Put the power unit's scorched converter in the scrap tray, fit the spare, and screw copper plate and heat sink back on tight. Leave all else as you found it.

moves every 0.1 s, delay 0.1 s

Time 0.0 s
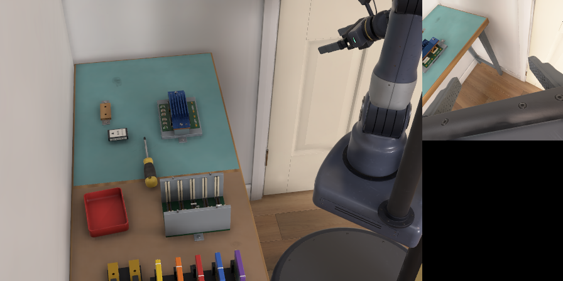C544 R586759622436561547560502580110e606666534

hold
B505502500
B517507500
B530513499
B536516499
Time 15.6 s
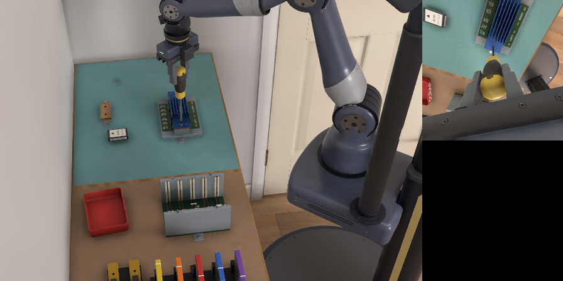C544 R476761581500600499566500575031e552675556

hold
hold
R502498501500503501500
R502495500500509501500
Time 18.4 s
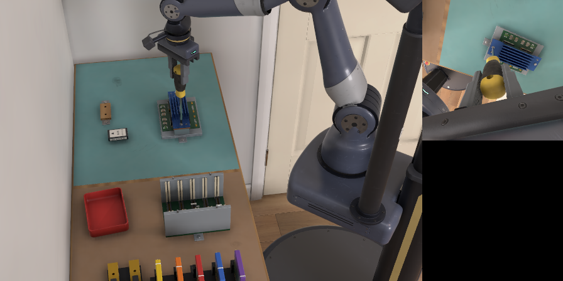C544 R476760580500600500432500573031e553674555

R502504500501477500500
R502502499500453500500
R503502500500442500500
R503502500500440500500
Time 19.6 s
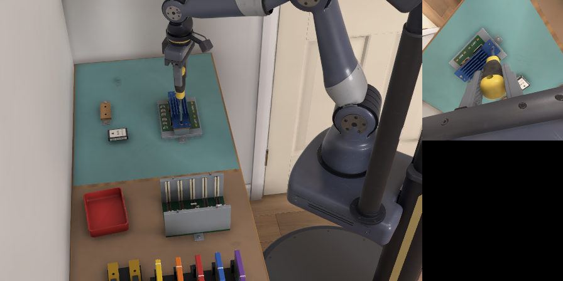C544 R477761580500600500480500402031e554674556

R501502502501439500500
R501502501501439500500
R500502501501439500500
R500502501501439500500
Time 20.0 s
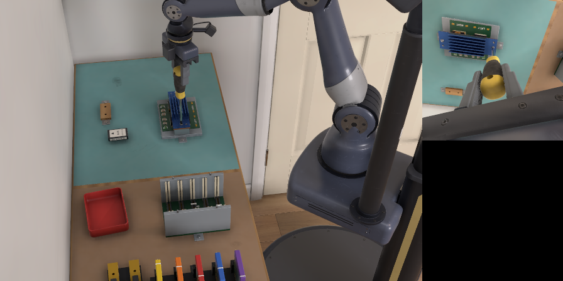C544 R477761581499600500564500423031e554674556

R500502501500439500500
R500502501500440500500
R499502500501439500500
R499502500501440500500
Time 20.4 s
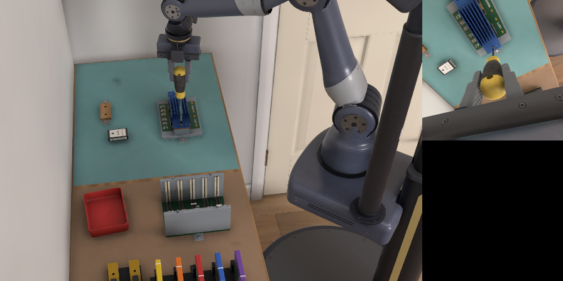C544 R476761581500600500600500502031e553674556

R500502500501440500500
R500502500500443500500
R501502500500464500500
R501502500500487500500
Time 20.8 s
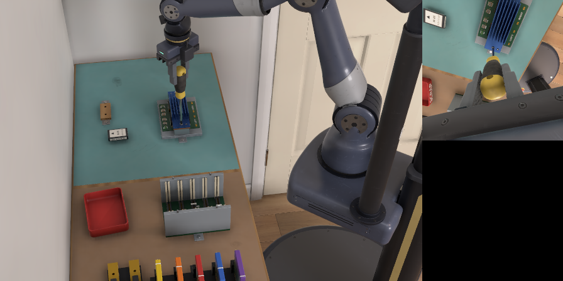C544 R476761581500600500567500575031e553675556

hold
hold
R501498500500502500500
R501495500500509500500
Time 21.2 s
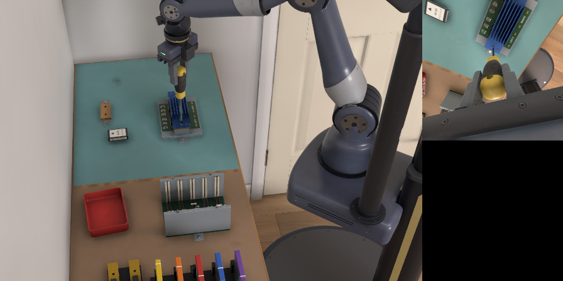C544 R476761581500600500563500577031e553675556

R502494501500528500500
R503497501500547500500
R503499501500556500500
R502499501499558500500
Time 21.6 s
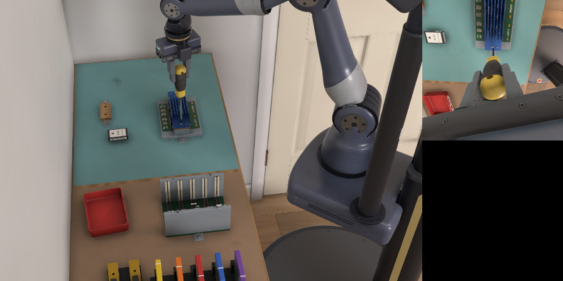C544 R476760581500600500593500537031e553674556

R502499501499559500500
R503499500499558499500
R503499499500559499500
R502499500500559500500
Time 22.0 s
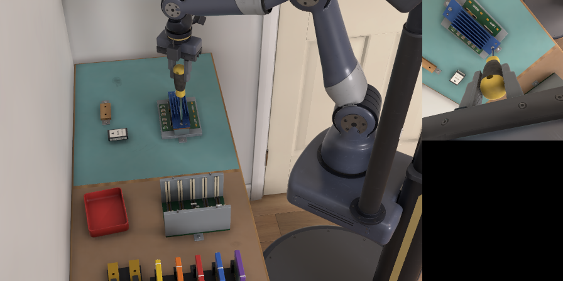C544 R477760581500600500587500451031e554674556

R502499499500559500500
R502499499499559500500
R501499499499559500500
R501499499499559500500
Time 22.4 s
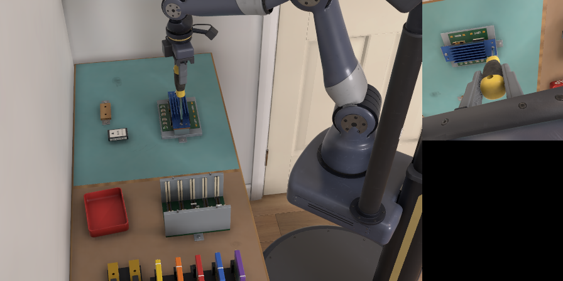C544 R477760581500600500519500402031e554674556

R501500499500560500500
R501500499500559500500
R500499499499558500500
R500499499499559500500
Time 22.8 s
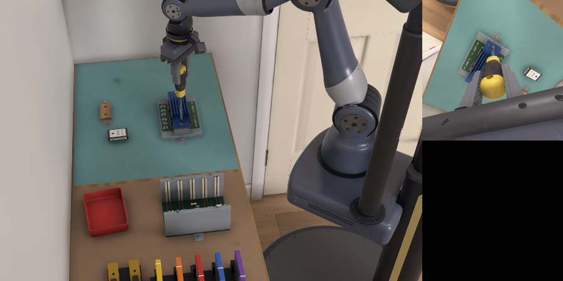C544 R477760580500600500436500423031e554674555

R500499499500560500500
R500499499500559500500
R499499500499559500500
R499499500499559500500
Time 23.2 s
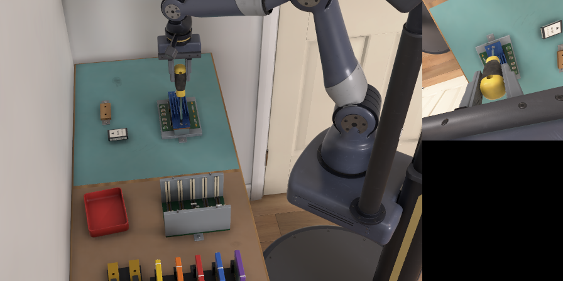C544 R476760580500600500400500501031e554674555

R500499501500559500500
R500500501500555500500
R500503500500535500500
R501506500500509500500
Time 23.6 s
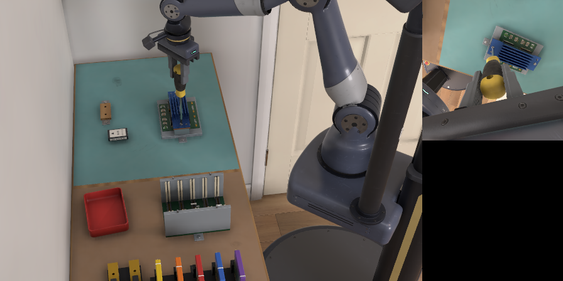C544 R476760580500600500432500573031e553674555

R502505500500477500500
R502503500500453500500
R502502500500442500500
R503502500500440500500
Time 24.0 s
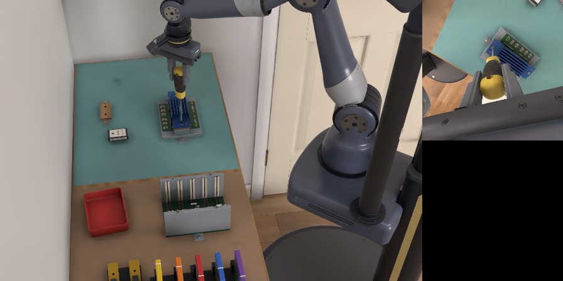C544 R476761580500600500408500539031e553674556

R503502500500440500500
R503502501500440500500
R502502501500440500500
R502502501500439500500
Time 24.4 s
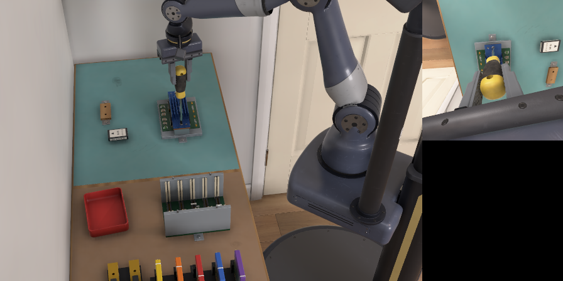C544 R477761580500600500412500453031e554674555

R502502501500440500500
R502502501500439500500
R501502502500439500500
R501502502500440500500
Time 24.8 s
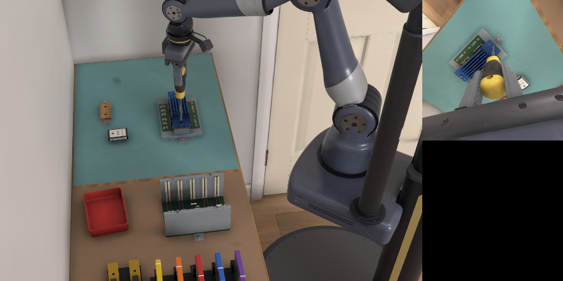C544 R477761580500600500480500402031e554674556

R501502502500439500500
R501502501501439500500
R500502501501439500500
R500502501501440500500
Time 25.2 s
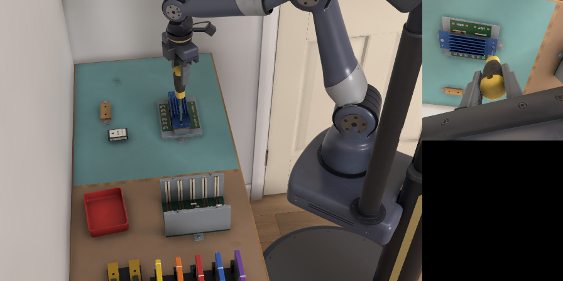C544 R477761581500600500564500423031e554674556

R500502501500440500500
R500502501500440500500
R500502500501439500500
R500502500501441500500
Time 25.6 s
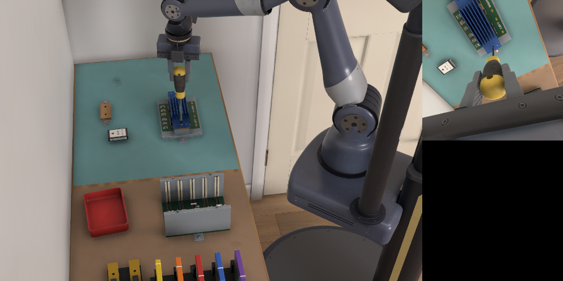C544 R476761581500600500600500503031e553674556

R500502500501441500500
R500502500500443500500
R500502500500465500500
R501502500500487500500
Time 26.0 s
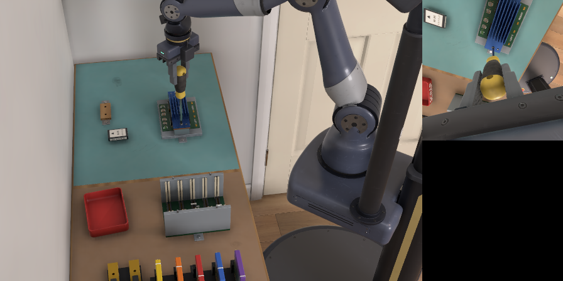C544 R476761581500600500567500575031e553675556

hold
hold
R501498500500503500500
R501495500500509500500
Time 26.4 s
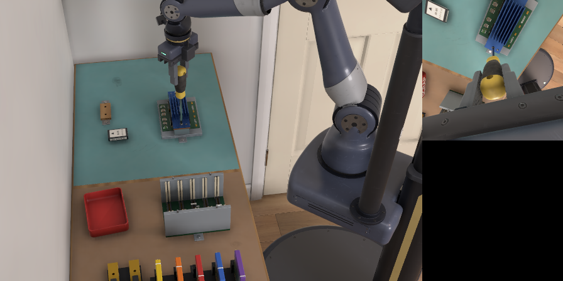C544 R476761581500600500563500577031e553675556

R501494501500528500500
R502496502500548499500
R503499501499557499500
R502500501499559500500
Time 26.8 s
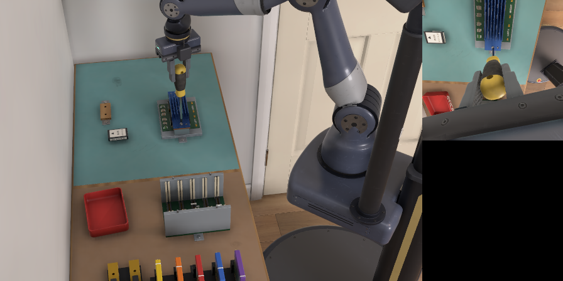C544 R476760581500600500593500537031e553674556

R502499501500559500500
R503499500500559500500
R503499499500559500500
R502499499499559500500
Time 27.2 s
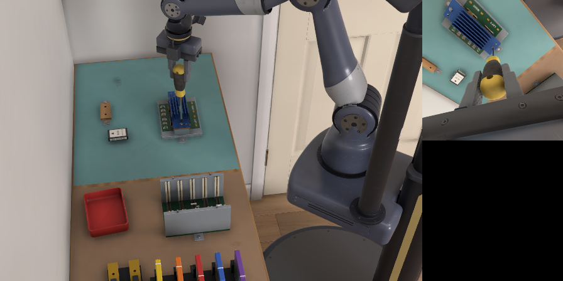C544 R477760581500600500587500452031e554674556

R502499499499559500500
R502499499499558499500
R502499499500559499500
R501500499500559500500
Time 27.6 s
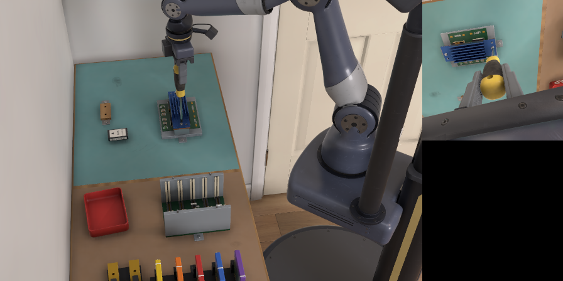C544 R477760581500600500519500402031e554674556

R501499499500559500500
R501499499499559500500
R500499499499559500500
R500499499500559500500
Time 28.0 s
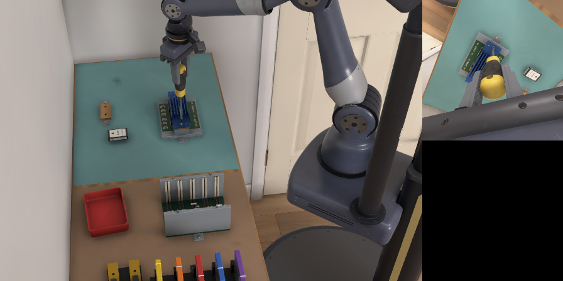C544 R477760580500600500436500423031e554674555

R500499499500559500500
R500499499500559500500
R500499500500559500500
R499499500500559500500
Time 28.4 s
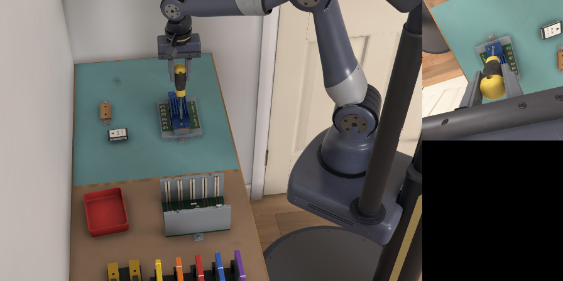C544 R476760580500600500400500501031e554674555

R499500501499558500500
R500500501499554500500
R501503501500535500500
R501506500501509500500
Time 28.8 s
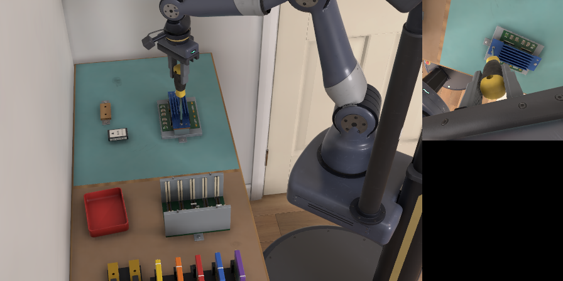C544 R476760580500600499432501573031e553674556

R502505500500478500500
R502503500500453500500
R502502500500443500500
R502502500500440500500
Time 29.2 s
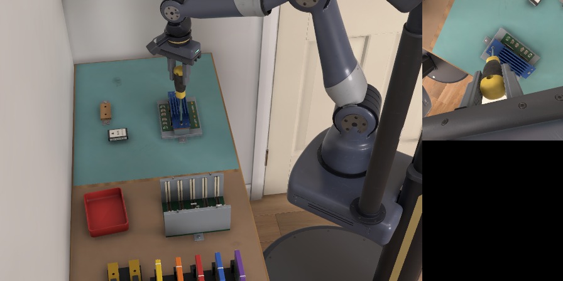C544 R476761580500600500408500540031e553674556

R503502500500439500500
R503502500500439500500
R502502501500440500500
R502502501500439500500
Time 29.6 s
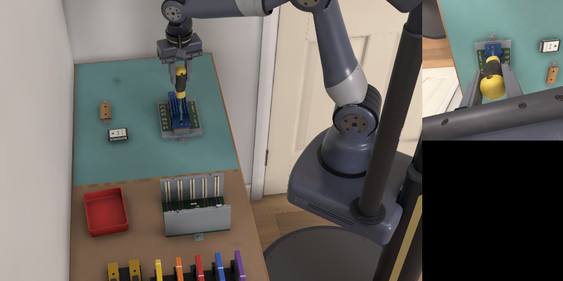C544 R477761580500600500411500454031e554674555

R502502501500439500500
R502502501500440500500
R501502502500440500500
R501502502500440500500
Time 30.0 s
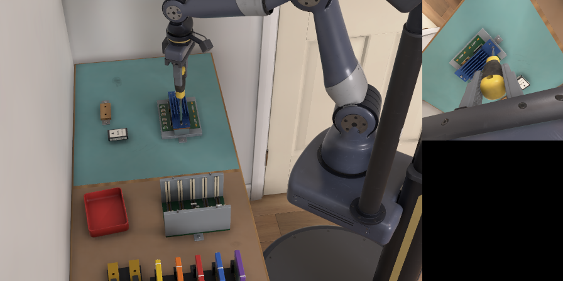C544 R477761580500600500481500402031e554674555

R501502501500440500500
R500502501501439500500
R500502501501439500500
R500502501500439500500
